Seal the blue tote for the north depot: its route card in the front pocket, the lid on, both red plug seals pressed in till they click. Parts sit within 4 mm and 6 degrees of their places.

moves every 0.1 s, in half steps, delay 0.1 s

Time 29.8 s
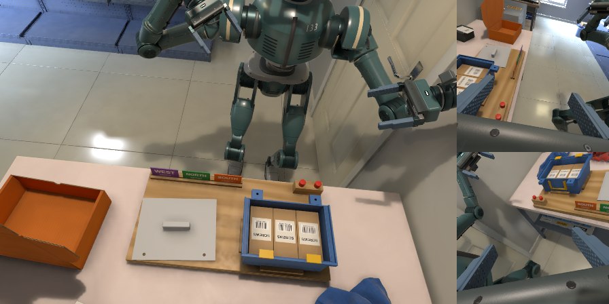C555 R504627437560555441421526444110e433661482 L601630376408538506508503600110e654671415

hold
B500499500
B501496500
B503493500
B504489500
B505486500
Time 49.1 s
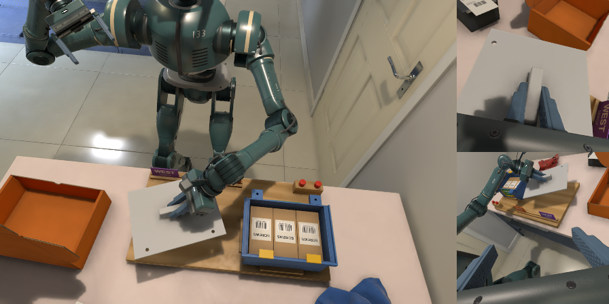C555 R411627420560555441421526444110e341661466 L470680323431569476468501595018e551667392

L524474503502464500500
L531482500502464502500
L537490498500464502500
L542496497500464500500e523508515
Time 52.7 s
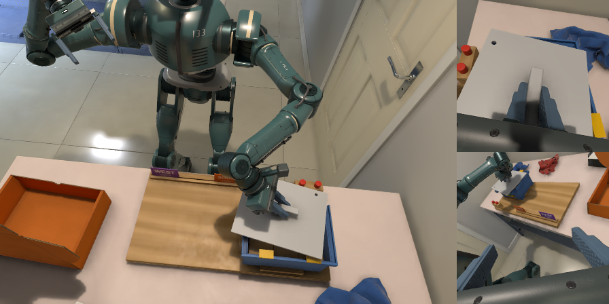C555 R411627421560555441421526444110e341661465 L550676323570568481475500403018e561638391

L520500502500476500500e481482492
L512500502500486500500e492488498
L508500502500492500500e496494499
Le495496497
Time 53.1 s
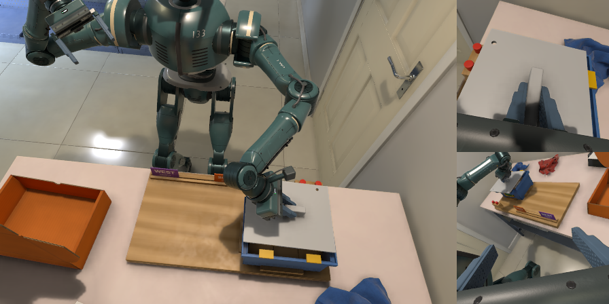C555 R411627420560555441421526444110e341661465 L554676324572569492490499400018e557635389

hold
hold
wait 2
L500502498
L500506498
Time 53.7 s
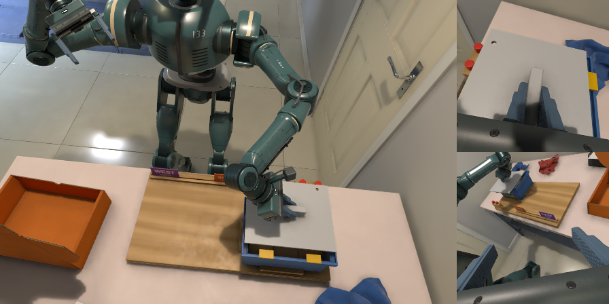C555 R411627420560555441421526444110e341661465 L554677324573569493491500400018e557634389

L500510498500500498500
L500512498
L500514500
L500512500
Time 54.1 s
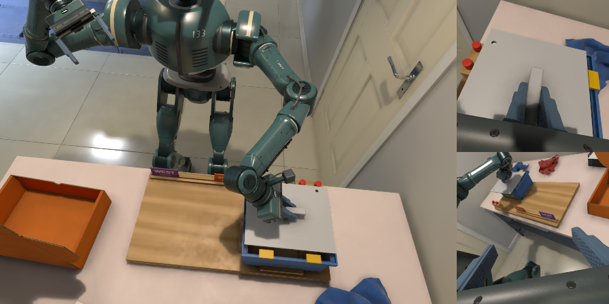C555 R411627420560555441421526444110e341661465 L554679323573568493491500400018e556635389

L500510500
hold
hold
L500500500
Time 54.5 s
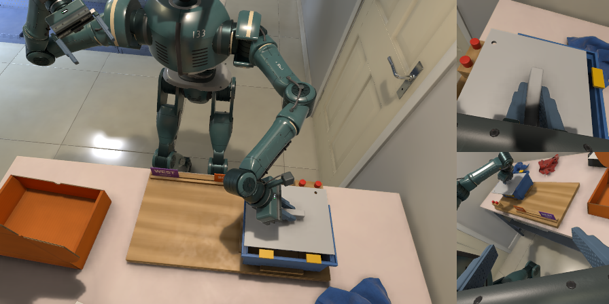C555 R411627420560555441421526444110e341661465 L554681323573568493491500400018e556636389

hold
hold
hold
L498498498
L499498496
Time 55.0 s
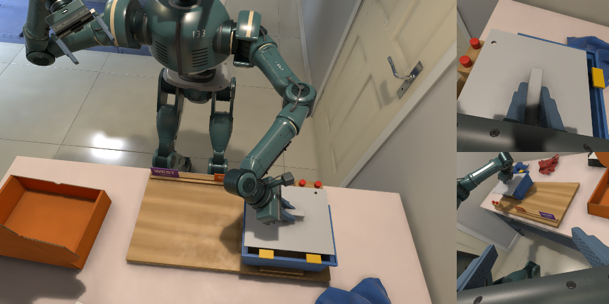C555 R411627420560555441421526444110e341661465 L554681323573568493491500400018e556636389

L498498489
L497498483
L496498481
L498498481
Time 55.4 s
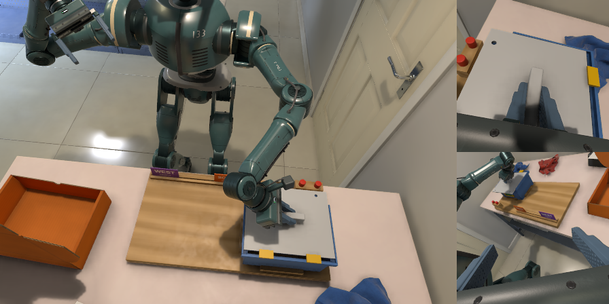C555 R411627420560555441421526444110e341661465 L554681320573568494491500400018e554637388

L499498487
L499498494
L499498496
hold
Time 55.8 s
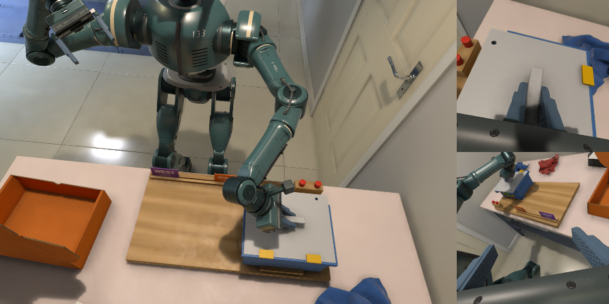C555 R411627421560555441421526444110e341661465 L554681318573568494491500400018e550637387

hold
L498500498498500500518
hold
hold
